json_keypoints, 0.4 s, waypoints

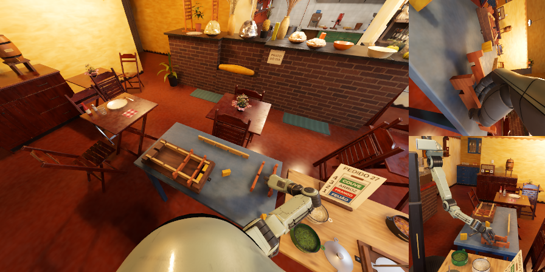R 451 -501 34, 47 -35 -81, 58 81 -1, 25, tips 19 34 148, 30 78 150, 8 78 150, -14 48 79. Base. Head -7 46. Camera 110 -10 887, 69 -8 -72, -12 -99 0
{"arm": {"points": [394.1, -459.0, 130.8, 437.7, -519.0, 33.9, 464.1, -482.2, 33.5], "thumb": [19.0, 34.0, 148.3], "index": [30.4, 78.3, 149.6], "middle": [8.1, 78.4, 149.6], "ring": [-13.6, 48.4, 79.5]}, "base": [0.0, 0.0, 0.000], "head": [-0.122, 0.803]}

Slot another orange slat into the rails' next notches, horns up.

{"arm": {"points": [394.1, -459.0, 130.8, 441.2, -514.1, 33.8, 460.5, -487.1, 33.6], "thumb": [19.0, 39.0, 148.3], "index": [30.5, 71.5, 149.7], "middle": [8.1, 69.8, 149.7], "ring": [-13.6, 48.3, 79.0]}}
